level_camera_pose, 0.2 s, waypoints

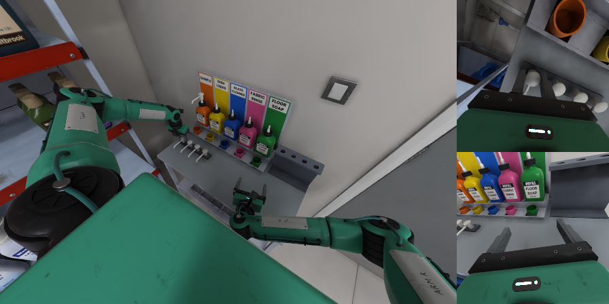R 104 624 342, 29 29 91, 95 0 -31, 100. L -278 693 694, 5 99 14, 93 0 -36, 30. Base. Camera 732, 0 76 64, 100 0 0
R526656335529529591595500469100 L430673424505599514593500464030 B500500500

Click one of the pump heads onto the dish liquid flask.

L431669424505599514593500464021
